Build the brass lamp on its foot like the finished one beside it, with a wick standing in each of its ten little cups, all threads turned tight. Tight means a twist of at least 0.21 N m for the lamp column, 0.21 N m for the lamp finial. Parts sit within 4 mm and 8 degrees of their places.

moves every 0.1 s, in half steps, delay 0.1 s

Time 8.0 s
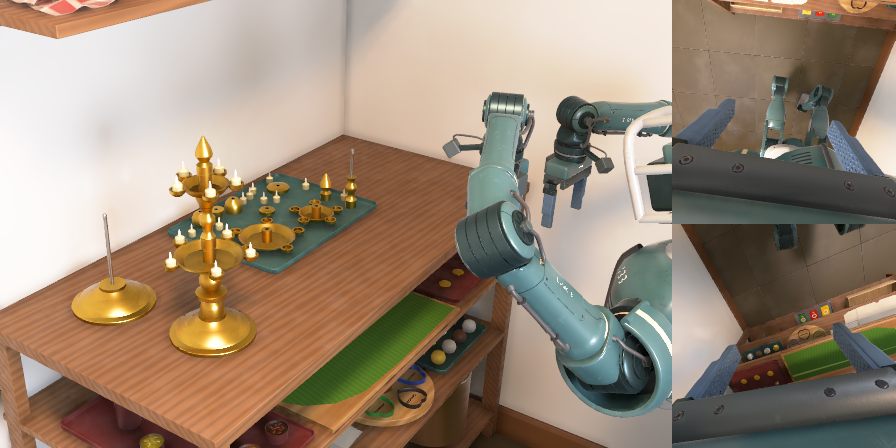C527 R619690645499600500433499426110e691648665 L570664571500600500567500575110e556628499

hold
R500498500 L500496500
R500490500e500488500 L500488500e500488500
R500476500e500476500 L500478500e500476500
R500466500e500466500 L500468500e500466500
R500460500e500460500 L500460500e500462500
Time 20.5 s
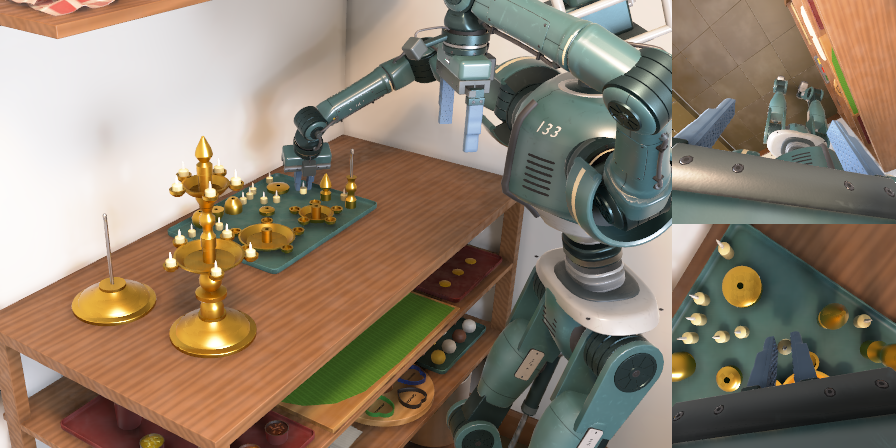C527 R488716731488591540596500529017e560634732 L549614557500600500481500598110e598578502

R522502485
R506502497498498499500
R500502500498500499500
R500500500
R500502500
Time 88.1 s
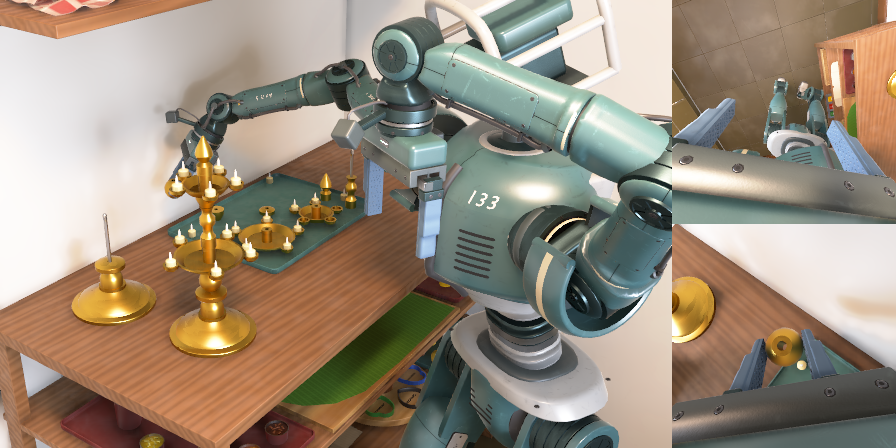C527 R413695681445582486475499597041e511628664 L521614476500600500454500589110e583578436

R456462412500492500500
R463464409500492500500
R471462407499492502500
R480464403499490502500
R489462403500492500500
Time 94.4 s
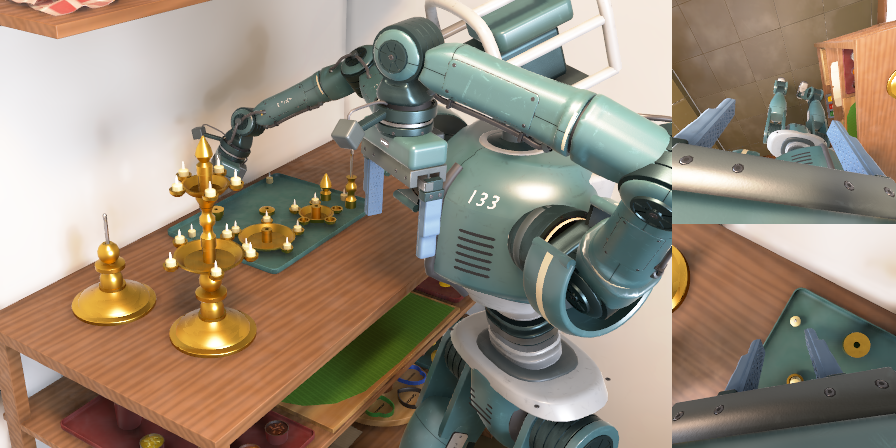C527 R433706688452588494488500599048e520622666 L521614476500600501455500589110e583578436

R574522580501514494500e530514508
R575522578501514494500e525510505
R574522575500514496500e523512504
R572520572500514496500e519520507
R556518555500510496500e511520504
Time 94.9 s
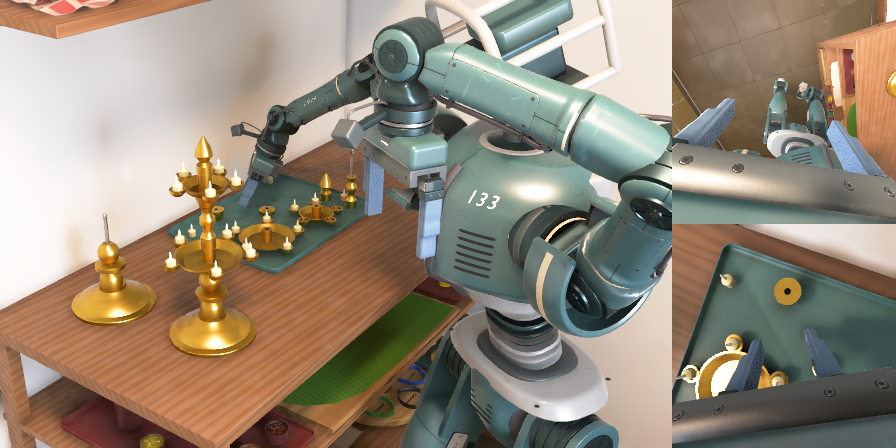C527 R455713711456590501503500600048e528626668 L521614476500600501455500589110e583578436

R538512538499506497500
R518506520501504498500
hold
hold
hold
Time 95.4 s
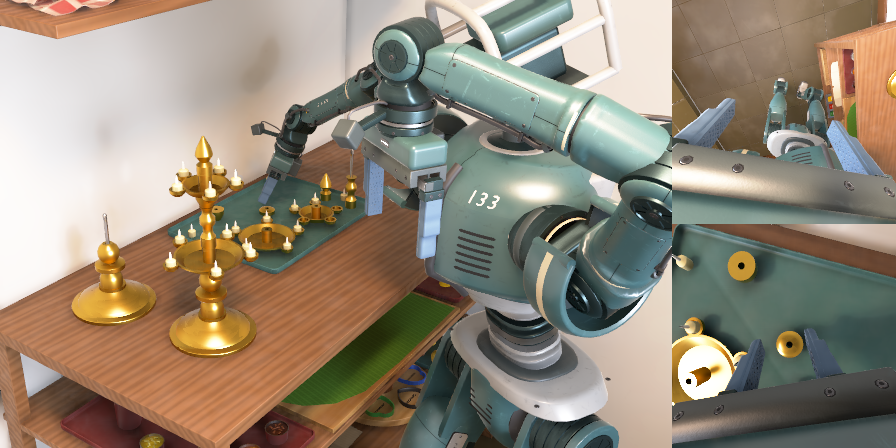C527 R462715718458591503508500600048e529628668 L521614476500600500454500589110e583578436

R499524502
R500544504
R498544503
R501534503
R500520500
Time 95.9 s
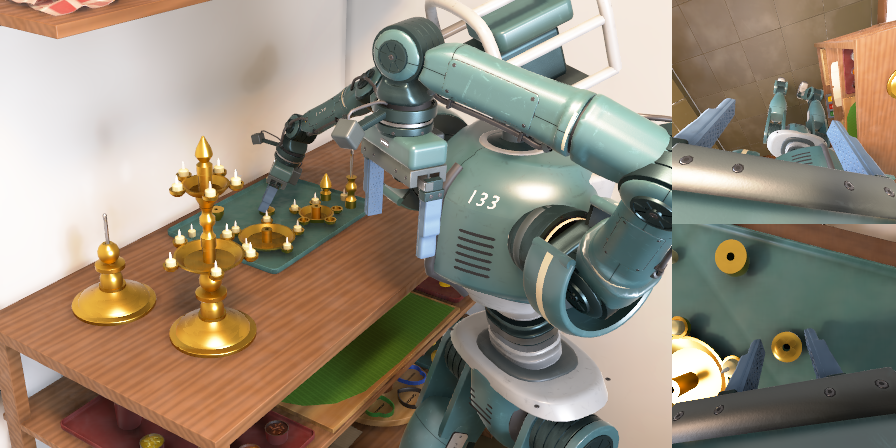C527 R462723719458591503508500600048e526635668 L521614476500600500455500589110e583578436

R500510500500500500477
hold
hold
R500498500
hold
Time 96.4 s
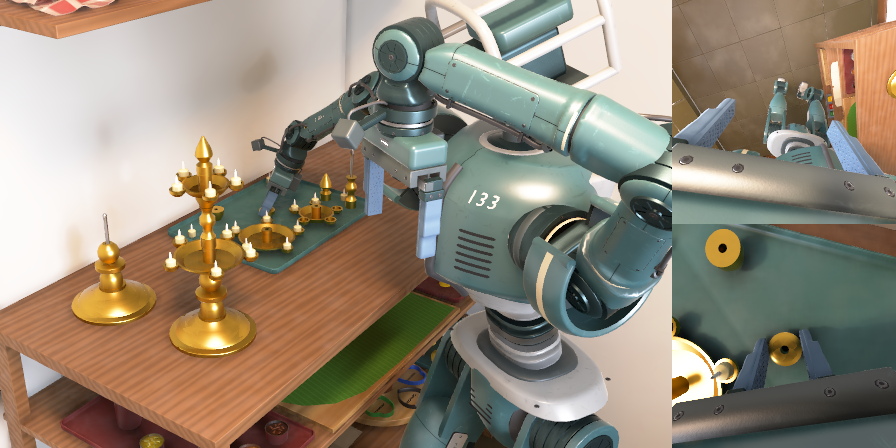C527 R462725719458591503508500600037e525636668 L521614476500600500455500589110e583578436

hold
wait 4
Re515514502
Re527522502
Re525522501
Re521522500
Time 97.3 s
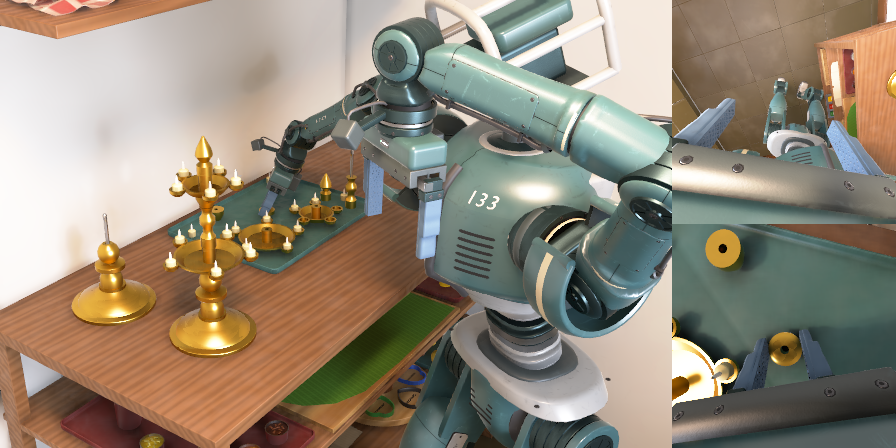C527 R462725719458591503508500600037e529639668 L521614476500600500455500589110e583578436

Re522524499
Re519530499
hold
hold
hold
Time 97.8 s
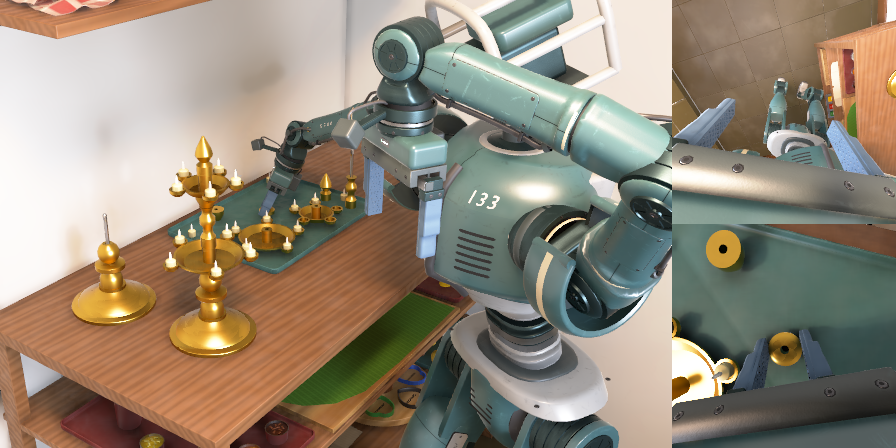C527 R462725719458591503508500600037e532644668 L521614476500600500455500589110e583578436

hold
R499476497e512492503
R497452494
R488440477
R475440455500498500500
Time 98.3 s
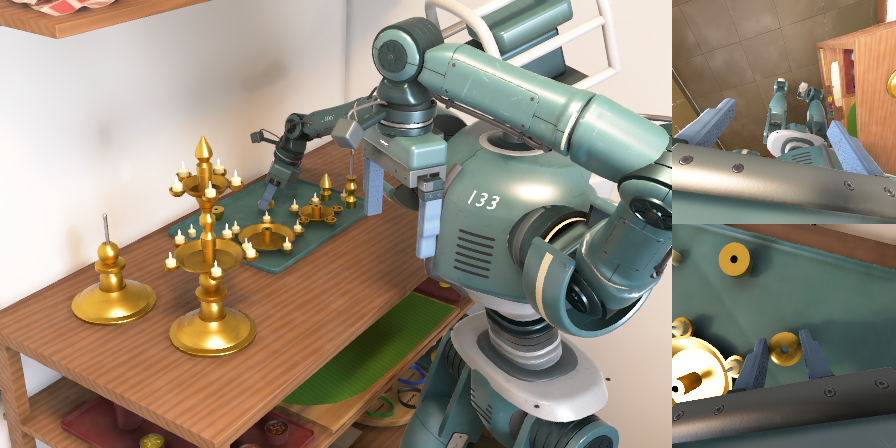C527 R461717717458591503508500600037e536639669 L521614476500600500454500589110e583578436

R462448434
R452456419500498500500
R449460413500498500500
R449462413e488466497
R449462413500498500500e488478497
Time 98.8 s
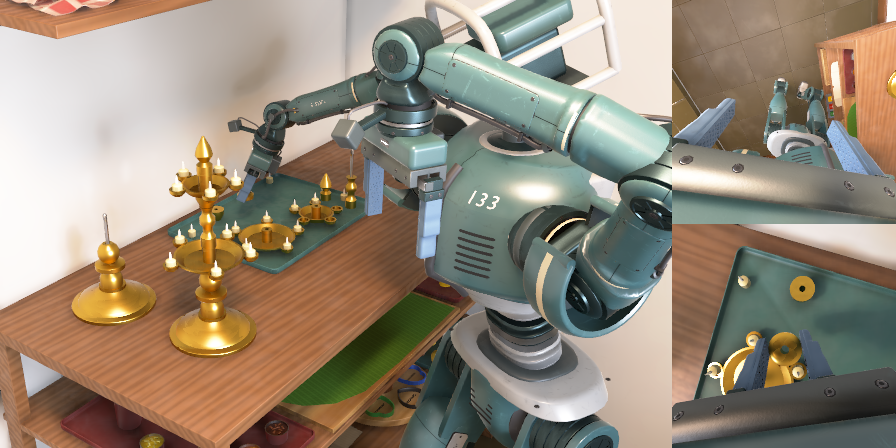C527 R450706698458591503506500600037e536628669 L521614476500600500454500589110e583578436

R449462413e479478497
R449462413500498500500e472478496
R449462413e470490496
R447462412499498502500
R448462414499496502500
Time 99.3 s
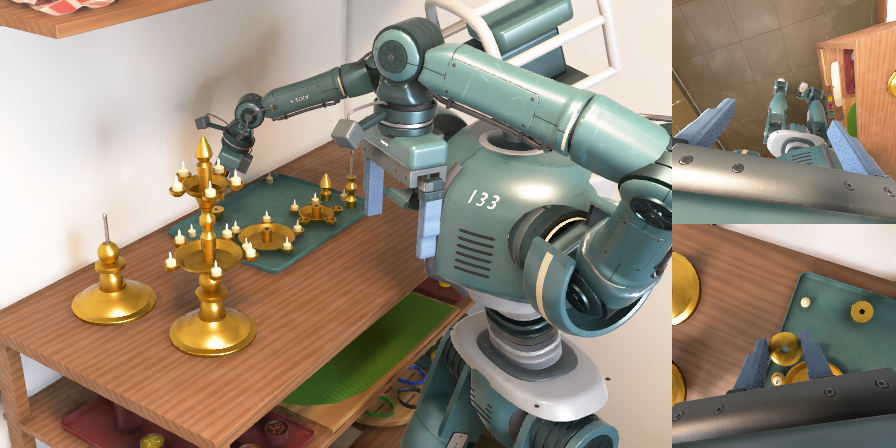C527 R434694672458591502504500600037e529622667 L521614476500600500454500589110e583578436

R448462414
R448462414
R449462413500498500500
R449460413
R449460413500498500500
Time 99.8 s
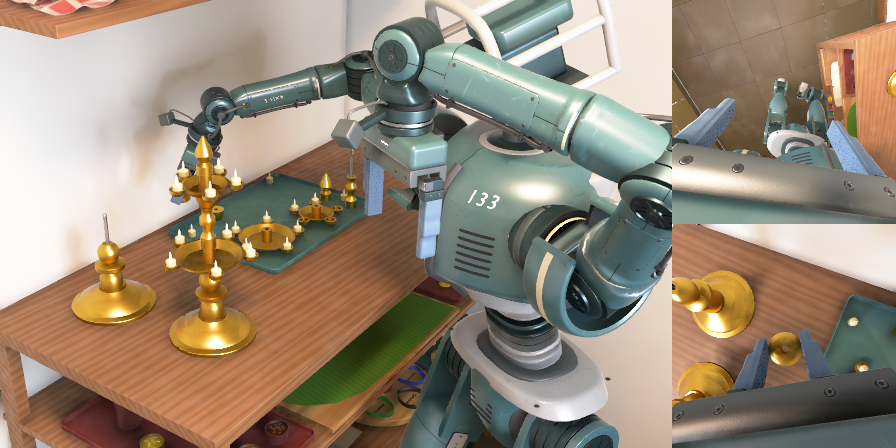C527 R420684648458591501502500600037e516625665 L521614476500600500455500589110e583578436

R447462412500498500500
R446464413500496500500
R446464413
R447472412
R451480414500498500500
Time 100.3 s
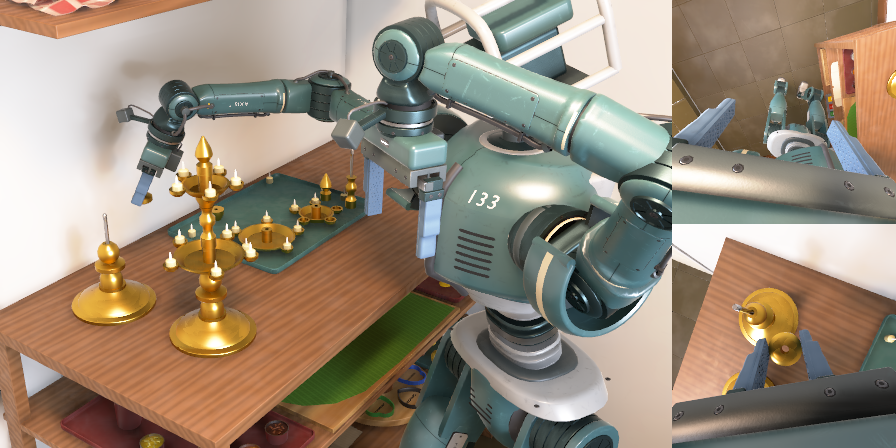C527 R406675624458591500500500600037e496635656 L521614476500600500455500589110e583578436

R459488430
R471496453
R487498479
R497498494
hold
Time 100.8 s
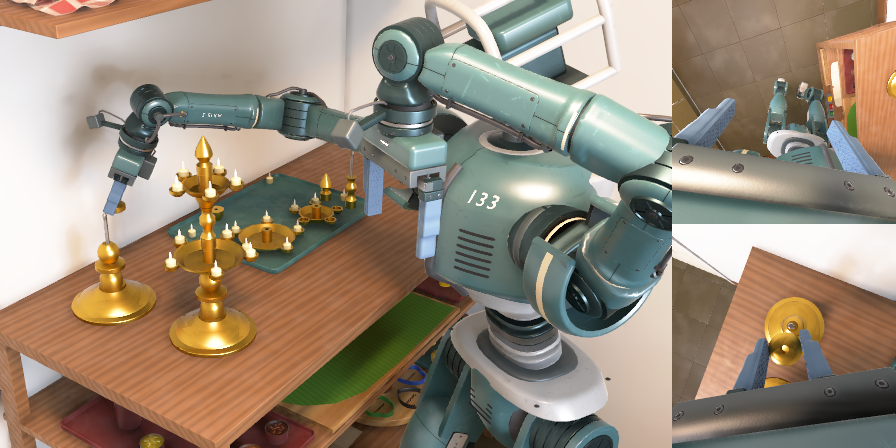C527 R399674613458591500499500600037e486640649 L521614476500600500455500589110e583578436

hold
R482502508499498502500
R466506515e486500488
R470510512e486500488
R482516508e492500493
R492518502
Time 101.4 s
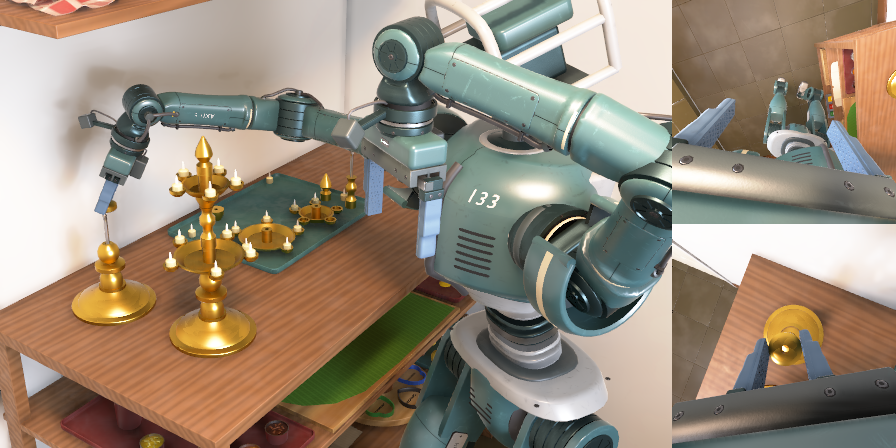C527 R393676616458591499498500600037e484640647 L521614476500600500454500589110e583578436

R497518501
R500512500
hold
hold
hold
R502520501
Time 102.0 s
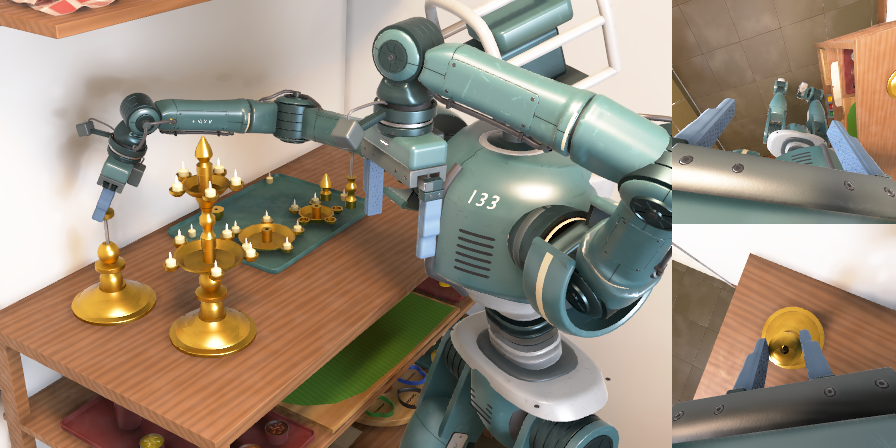C527 R393679616457590499498500600037e484640647 L521614476500600500455500589110e583578436

R500540500
R500552500
R500554500
R500540500
R500524500
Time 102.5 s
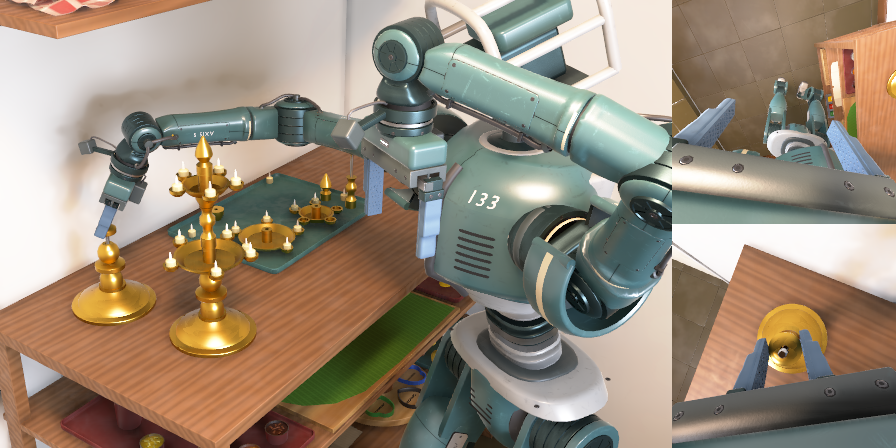C527 R393689616458591499498500600037e485642647 L521614476500600500455500589110e583578436

R500510500
R500504500502500501512
hold
R500500500500500500500
hold
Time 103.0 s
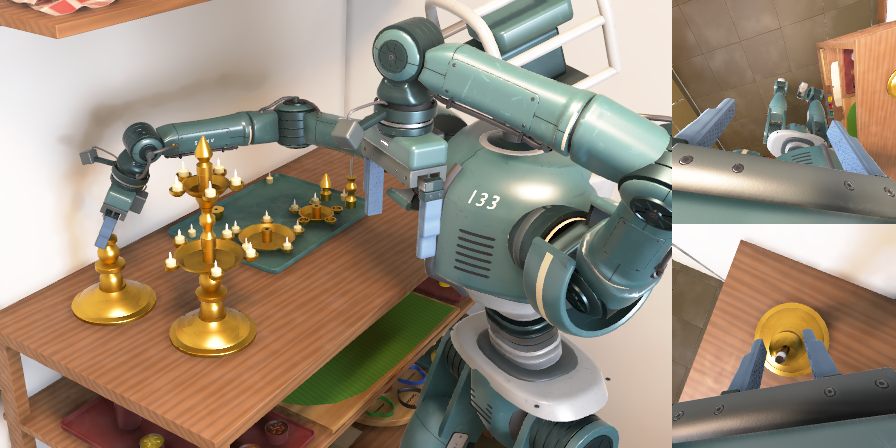C527 R393692616457590499498500600049e485643647 L521614476500600500455500589110e583578436

R500500500
hold
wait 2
R522488501
R545476503
R565464512
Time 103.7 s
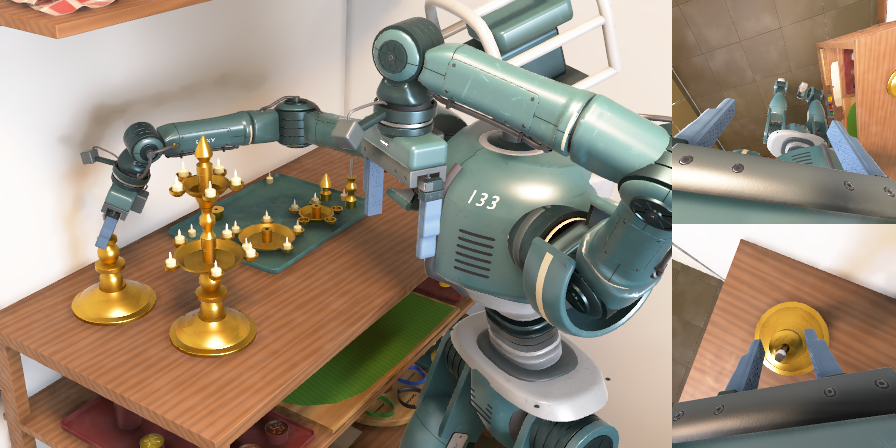C527 R396691616457590499498500600049e488641650 L521614476500600500455500589110e583578436

R572460523498500499486
R561466549498496499500
R545476574498494499500
R532486592500492500500
R530494600501492498500
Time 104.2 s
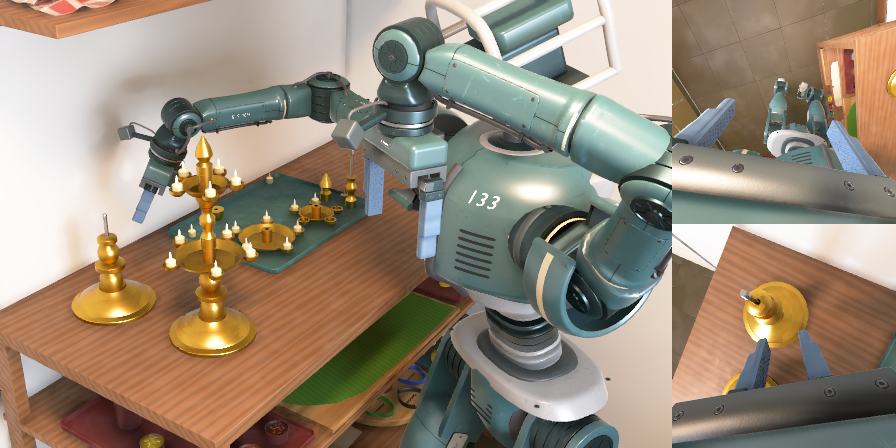C527 R411682629457590497495501600035e505631661 L521614476500600500455500589110e583578436

R538506598501492498500
R552520590500492500500
R563534578500492500500e571472518
R570544566500492500500
R575550557498492499500
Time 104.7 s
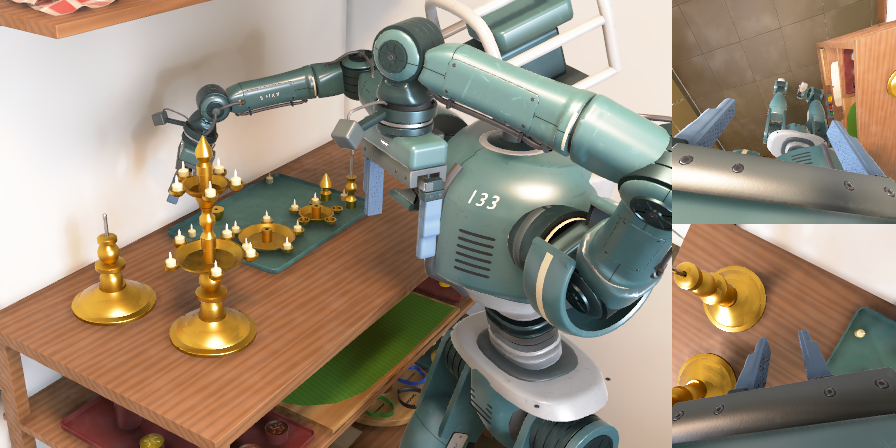C527 R423686651458590495488500599035e519623666 L521614476500600500455500589110e583578436

R578554557498492499500
R577554554500492500500
R577552554500492500500e555502504
R577552554500492500500e553516505
R576554556500492500500
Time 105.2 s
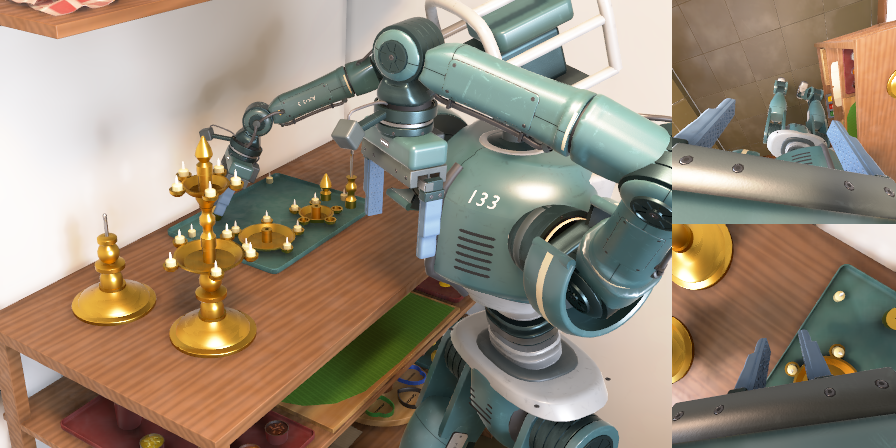C527 R443700666458590492481500598035e535620667 L521614476500600501454500589110e583578436

R575552555500492500500
R572548551501492498500
R556538539501492498500
R538526527
R520514514500498500500
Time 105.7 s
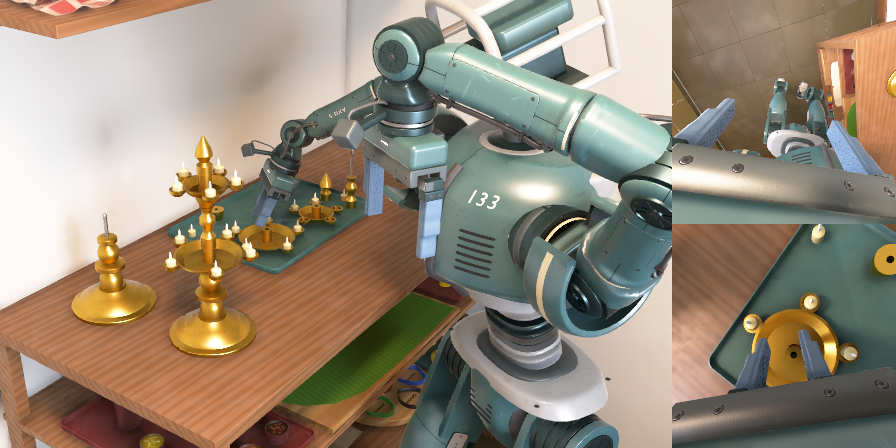C527 R463714681459591489473500596035e548626668 L521614476500600500455500589110e583578436

hold
hold
hold
R496516500
R496532500
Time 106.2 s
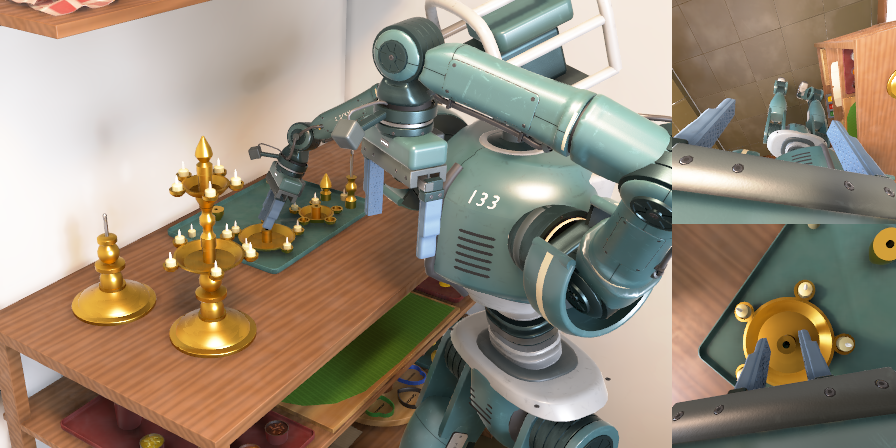C527 R465715682459591489473500596035e549627668 L521614476500600500455500589110e583578436

R496534500
R498528499e492518502
R500518500e497512501
R500510500500500500477e500506500
hold
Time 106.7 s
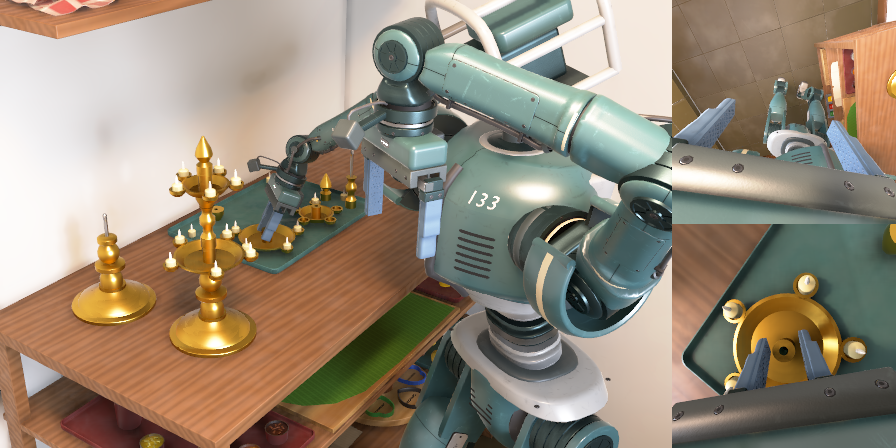C527 R464723682459591488473500596029e546631668 L521614476500600500454500589110e583578436

R500498500
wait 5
R500496500
hold
hold
R499470497
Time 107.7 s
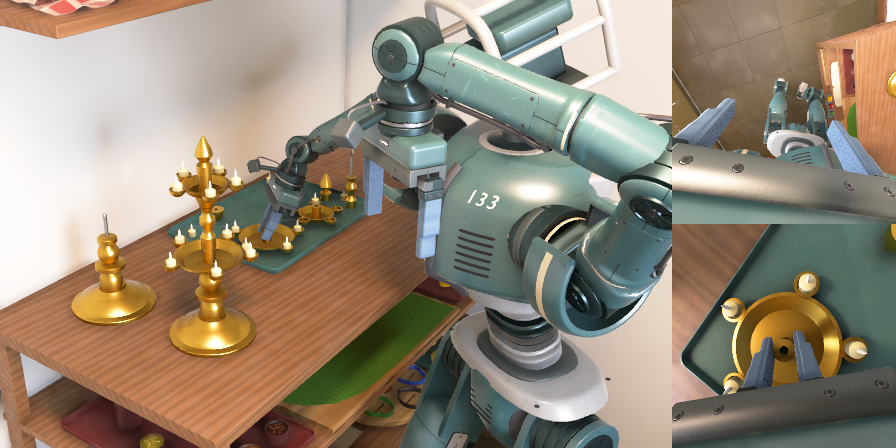C527 R464723682460591488473500596023e546631668 L521614476500600500454500589110e583578436

R498442496
R491416488502494501500
R481400473500488500500e515468495
R463402456500482500500
R452416442500476500500
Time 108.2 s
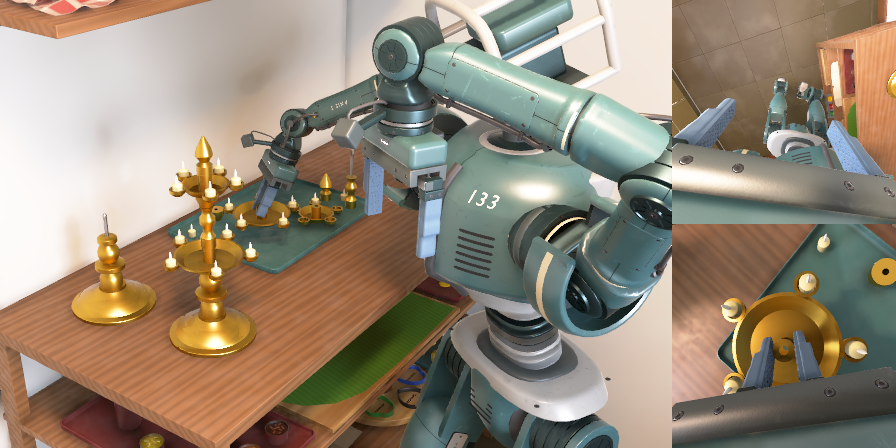C527 R461704678461591486467500595023e549624667 L521614476500600500455500589110e583578436

R443430430499472502500
R438436427499470502500
R437440424501468503500
R437440424502468501500
R439438425500470500500e437518501
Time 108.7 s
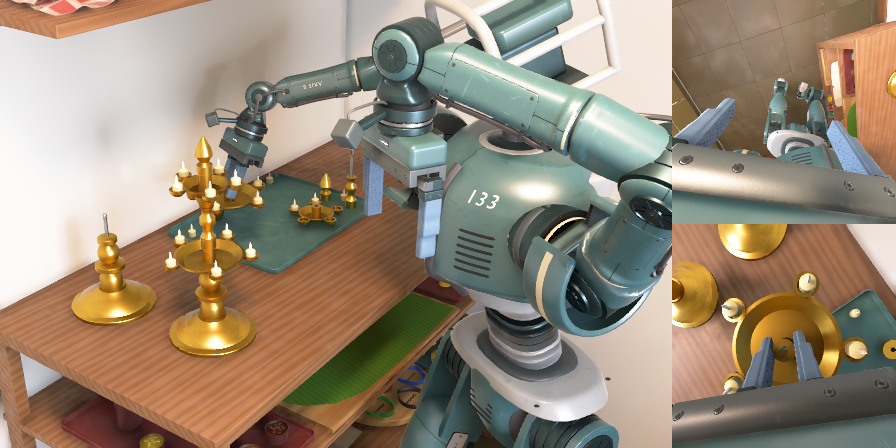C527 R445687659466591476443500582023e539621668 L521614476500600500455500589110e583578436

R438440427499470502500
R437438424498468503500
R439440425499468502500
R439442425500470500500
R439448425499470502500
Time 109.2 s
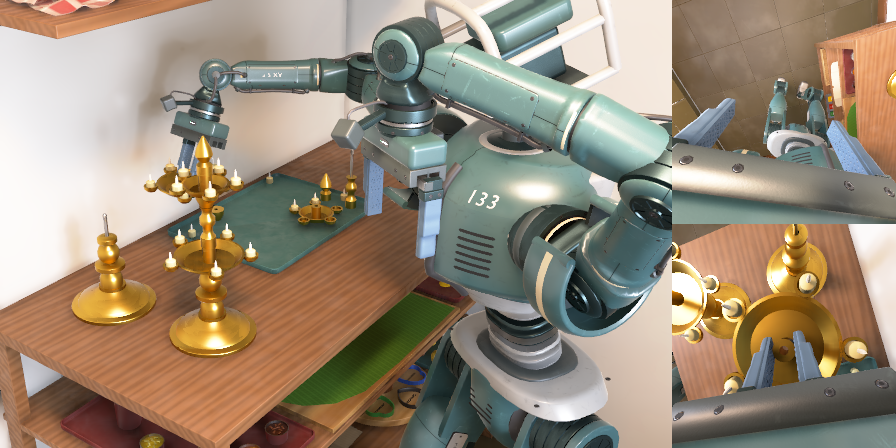C527 R427670636475591467420500560023e514627665 L521614476500600500455500589110e583578436

R443470427499468502500
R446496434499470502500
R460516449499476502500
R475524467499484502500
R488516484500492500500
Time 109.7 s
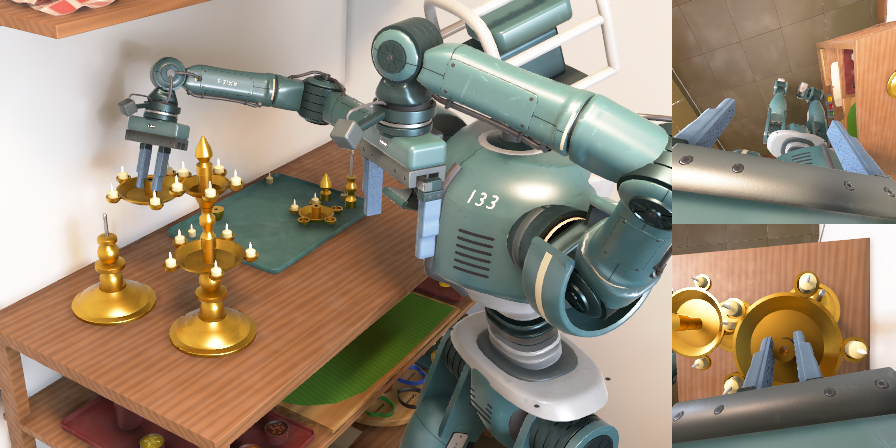C527 R414669622483591461408500539023e497634657 L521614476500600500455500589110e583578436

hold
hold
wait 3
R502496501
R502498501
hold
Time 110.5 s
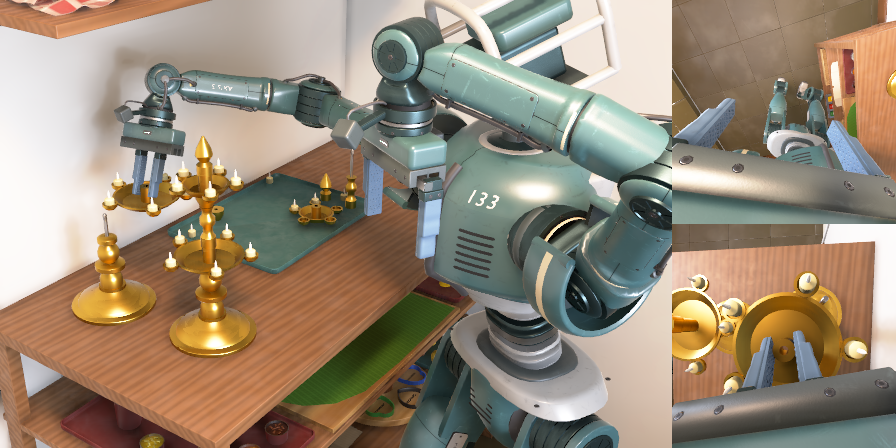C527 R413671621484591461407500537023e495635656 L521614476500600500455500589110e583578436

hold
hold
R482496494
R461496487
R445498480
R438498480501500503500
